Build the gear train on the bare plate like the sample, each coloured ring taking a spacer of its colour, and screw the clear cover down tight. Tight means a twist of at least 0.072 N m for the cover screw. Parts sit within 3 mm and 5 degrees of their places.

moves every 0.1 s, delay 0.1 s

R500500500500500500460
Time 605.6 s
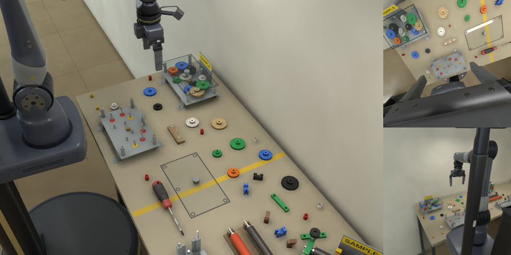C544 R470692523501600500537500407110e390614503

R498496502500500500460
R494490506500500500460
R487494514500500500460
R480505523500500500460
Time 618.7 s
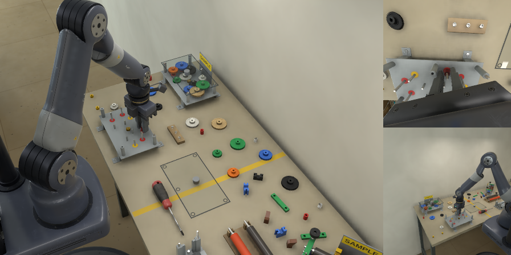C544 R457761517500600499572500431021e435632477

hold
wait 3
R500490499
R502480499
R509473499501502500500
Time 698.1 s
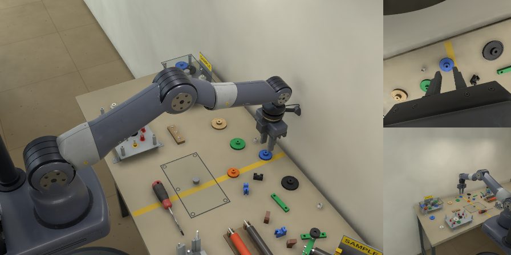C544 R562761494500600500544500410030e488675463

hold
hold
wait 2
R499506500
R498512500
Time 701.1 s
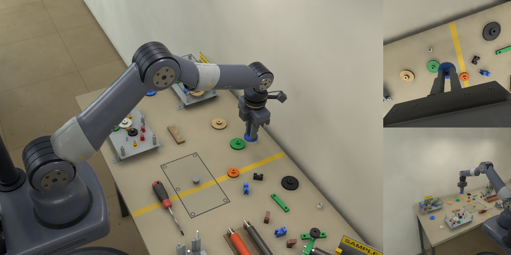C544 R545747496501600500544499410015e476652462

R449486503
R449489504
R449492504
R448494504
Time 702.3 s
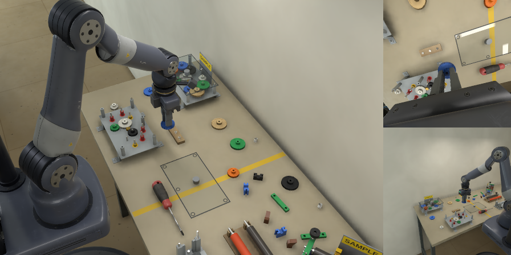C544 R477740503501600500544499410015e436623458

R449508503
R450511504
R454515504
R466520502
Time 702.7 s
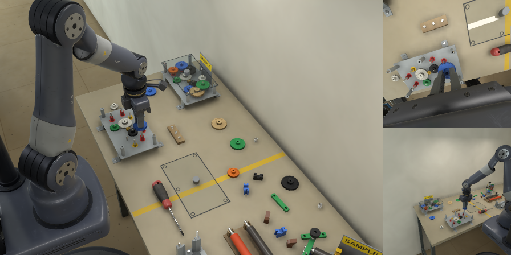C544 R455744505500600500544499410015e427620458

R481523501
R493519501
R498513500
R500506499
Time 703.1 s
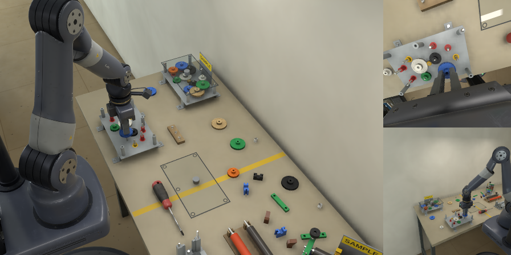C544 R444753506500600500544500410015e426623464

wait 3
R500500499
hold
R501501499
R501503499
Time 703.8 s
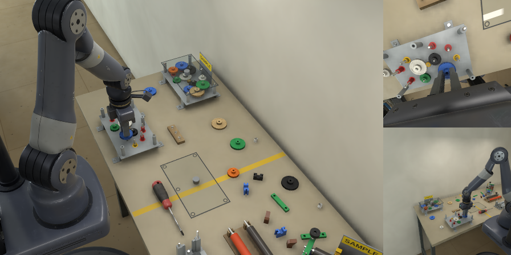C544 R444754506500600500544500410015e426623466

R501504499
R500504499
R500504499
R500504499
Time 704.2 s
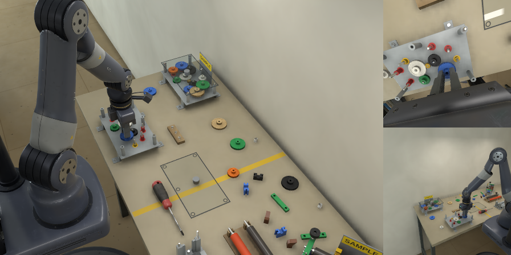C544 R445756506500600500544500410015e427624467

R500504499
R500504499
R500504499
R500504499
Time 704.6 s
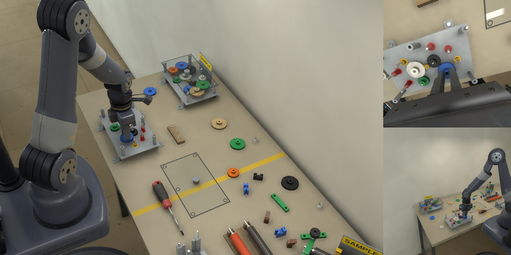C544 R445758506500600500544500410015e428625469

R501504499
R501504499
R500505499
R500504499
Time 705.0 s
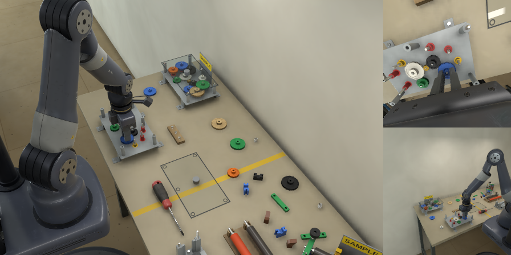C544 R445760506500600500544500410015e428626470

hold
hold
R501500499500500500510
hold
hold
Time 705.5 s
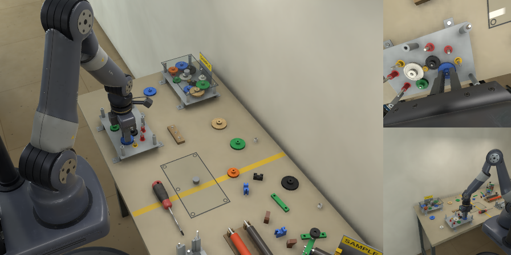C544 R445761506500600500544500410017e429627471

hold
hold
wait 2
R500489499
R502479500
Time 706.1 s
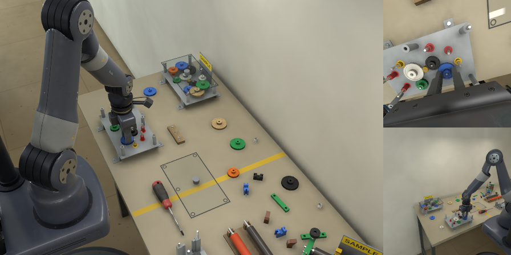C544 R445761506500600500544500410025e429627471

R512473504
R525472508500500500507
R539478513
R548487516
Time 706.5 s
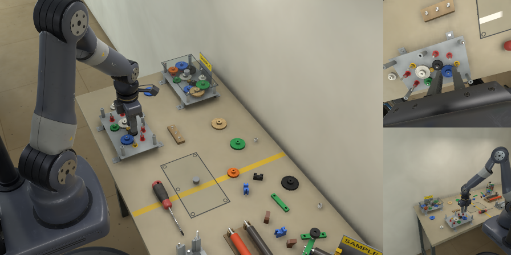C544 R452749508500600500545500410030e428623464

R552493518
R552496518
R552499518
R552500517
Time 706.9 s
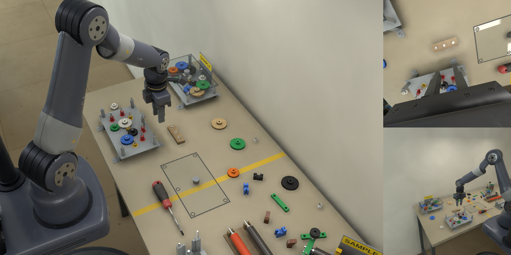C544 R475746517499600500544500410032e438627467

R552502517
R552504518
R551507518
R551510517
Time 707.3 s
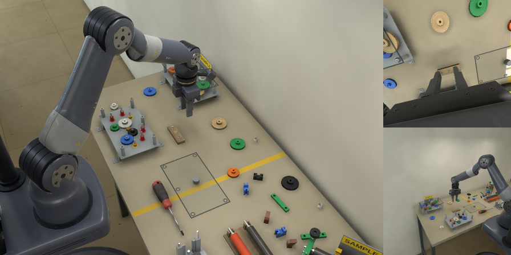C544 R498748525500600499545500410032e450637474

R550514516
R546517516
R536521513
R525522508
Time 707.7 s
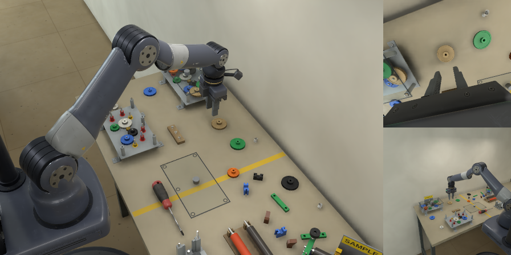C544 R520755532499600499545500410032e464654481

R513519504
R504513501
R500506499
hold
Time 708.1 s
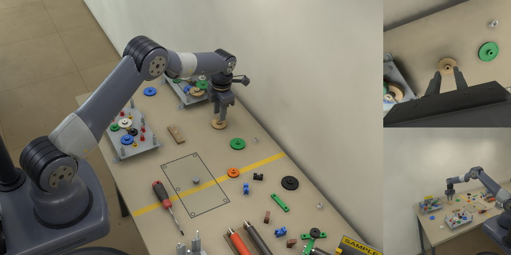C544 R525763534500600499545500410032e469664484

hold
hold
R499505499
R499511498
R499513498
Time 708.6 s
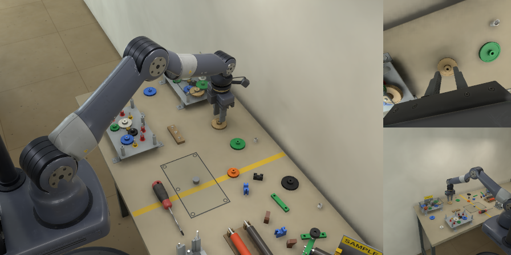C544 R525765534500600500545500410032e469664484

R500511498
R500508499
R500504499
hold
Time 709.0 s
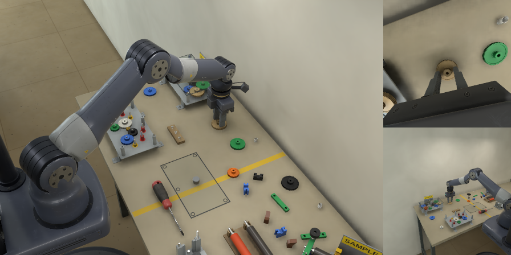C544 R525769534500600500545500410032e470667485

hold
R499499499500500500468
hold
hold
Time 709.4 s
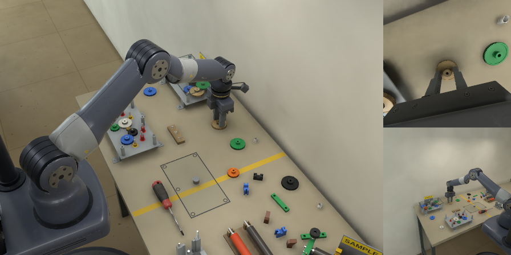C544 R525769534500600500545500410026e470667485

hold
hold
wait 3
R500489499
R498477498
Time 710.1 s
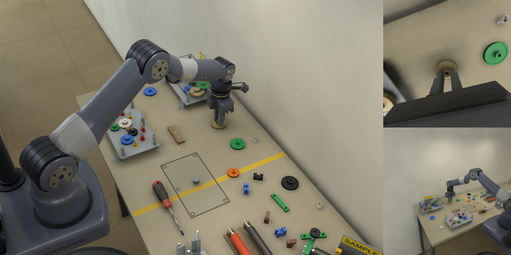C544 R524769533500600499545499410018e470667485

R491467495
R482462491
R471462486
R462466481
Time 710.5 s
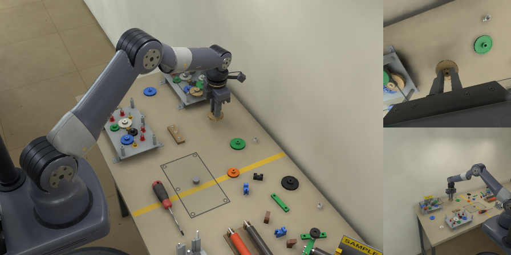C544 R519755531500600500545500410018e466657481

R456473478
R452479477
R451485477
R451489476
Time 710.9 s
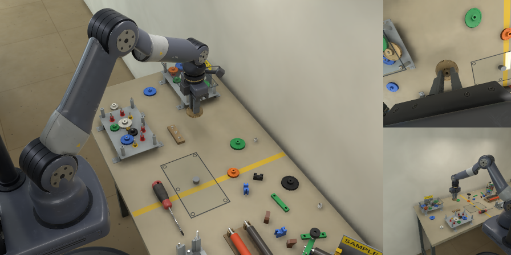C544 R500744522501600500545500410018e453638473

R451493476
R450495476
R449498476
R450501476
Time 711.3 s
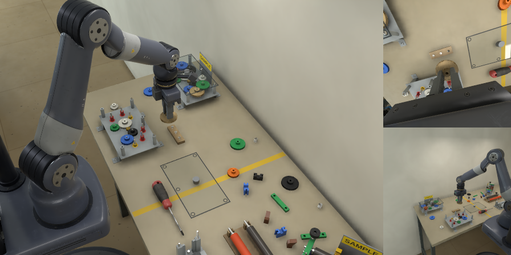C544 R478741512501600500545500410018e439627464

R451506476
R454510477
R463516481
R474519487
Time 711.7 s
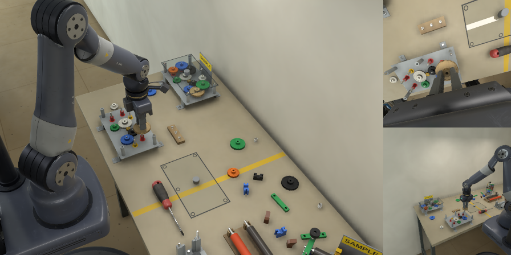C544 R457745502500600500545500410018e429621458

R487517494
R496513498
R500507499
hold
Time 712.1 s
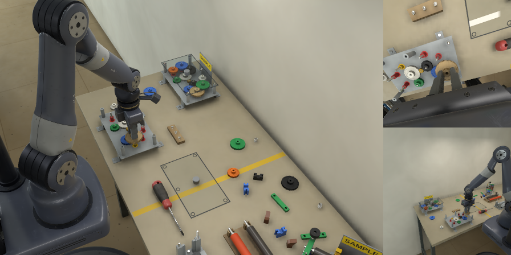C544 R452752500500600499544500410018e428622461

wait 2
R500500500
R501501500
R501503500
R500504499
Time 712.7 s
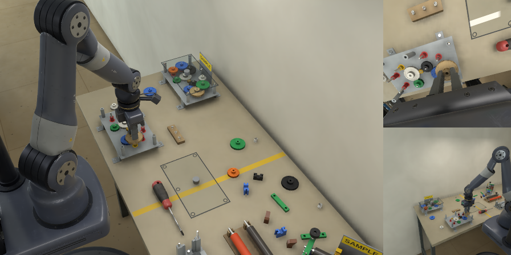C544 R452753500500600500544500410018e429622461

R500504499
R500504499
R500504499
R500504499
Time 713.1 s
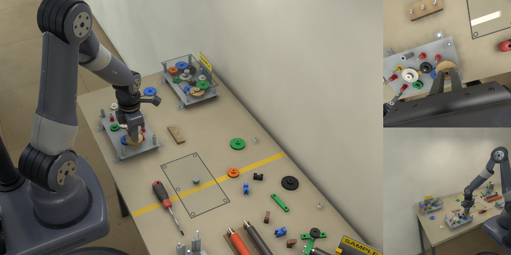C544 R452755500500600500544500410018e430623463

R500504499
R500504499
R500504499
R500504499
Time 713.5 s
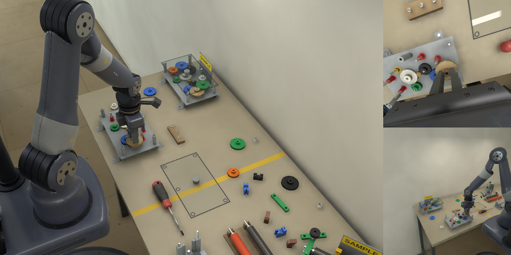C544 R452757500500600500544500410018e431624464

R500504500
R500504500
R500503499
hold
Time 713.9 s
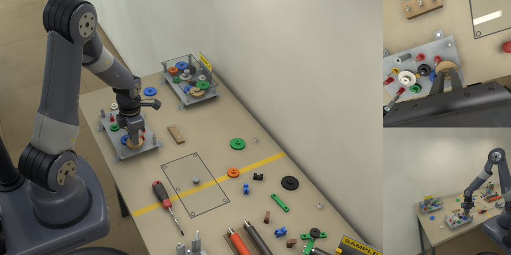C544 R452759500500600499544500410018e432625466

hold
R501500499500500500510
R501500499500500500509
hold
hold
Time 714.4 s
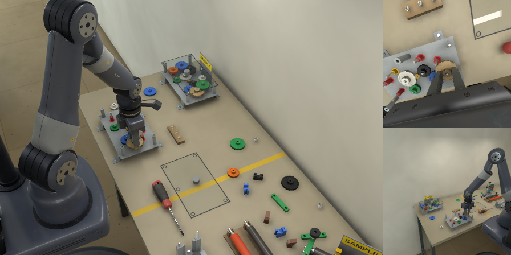C544 R452759500500600500544500410028e432625466

hold
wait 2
R500489499
R502479499
R514475495
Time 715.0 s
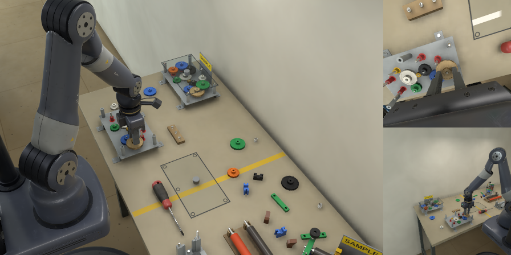C544 R452756500500600500545500410027e431624465

R529476491501500499505
R542480488
R548485485501500499500
R551490485
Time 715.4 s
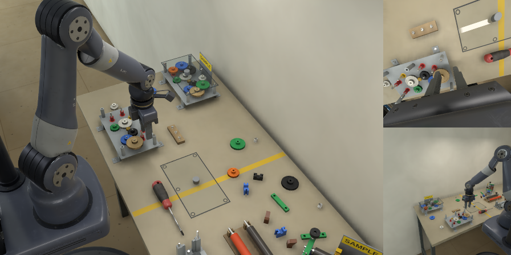C544 R466746496501600501545500410032e431621456

R551494485500500498500
R552496485500500498500
R552497485
R552498485501500498500
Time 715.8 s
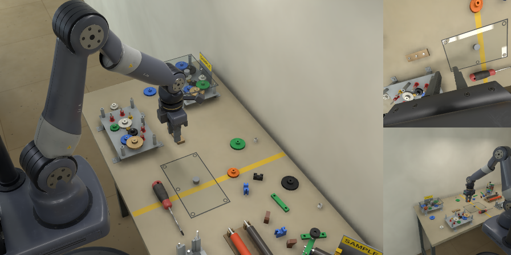C544 R489743490502600502545500410032e440623453

R551499485
R551500485500500498500
R552501485500500498500
R552502485
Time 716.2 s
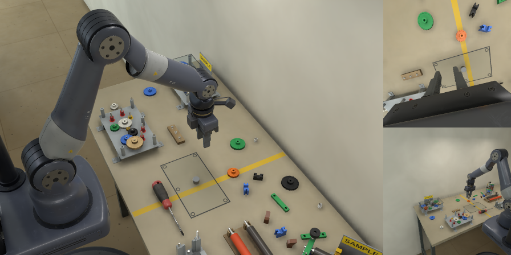C544 R512743483504600502545500410032e452628452

R551503485501500498500
R551504485
R550505485501500498500
R551506485
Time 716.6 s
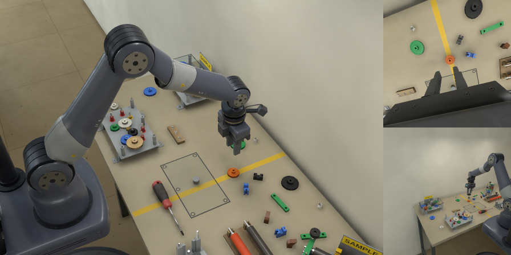C544 R535745477506600503545500411032e465636451

R551507485500500498500
R551509485500500498500
R549511485501500498500
R549515485
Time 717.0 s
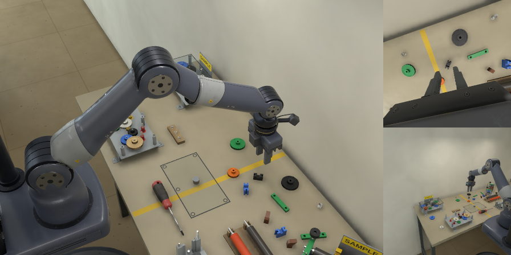C544 R558749470508600504545500411032e479649449

R547518486501500498500
R536520490
R524521493501500498500
R513517497
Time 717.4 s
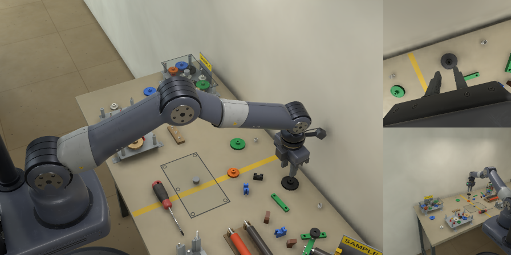C544 R576758465509599505545501411032e491668446

R504512499
R500506500
R499502500500500499500
hold
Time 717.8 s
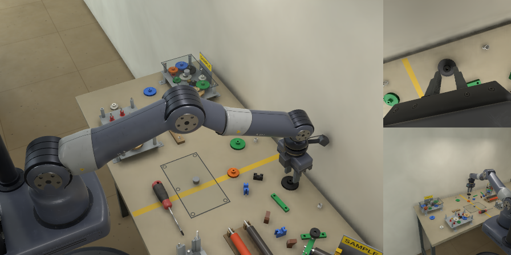C544 R578763464510599506545500411032e494675446

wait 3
R499499500
R499499501
hold
hold
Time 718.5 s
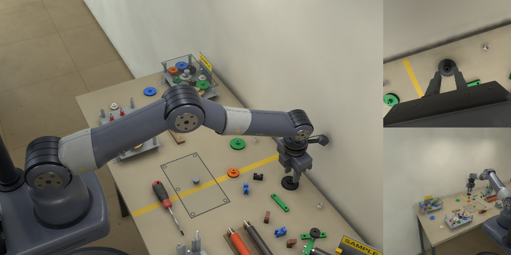C544 R578762465511599506545500411032e494674446

R499499499
hold
R499502499
R498509499
R498513499
R499513499
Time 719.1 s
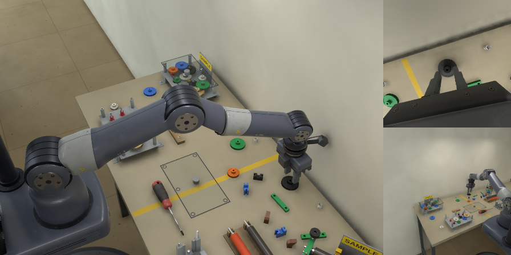C544 R578764464511599506545500411032e494675446

R499509500
R499506500
hold
hold
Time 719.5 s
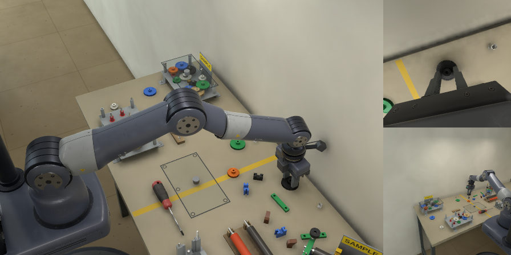C544 R578769464511599506545500411032e495677446

R499499499500500500468
hold
hold
hold
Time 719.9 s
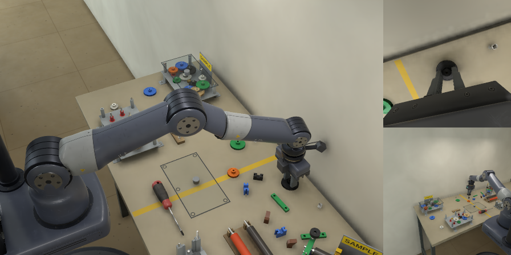C544 R578769464511599506545500411020e495678446

hold
hold
R499490500
R498479501
R491467504
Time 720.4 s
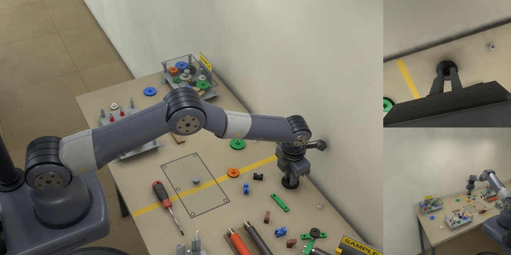C544 R578766464511599506545500411018e495677446

R482462509
R471462514
R463467518
R457473521
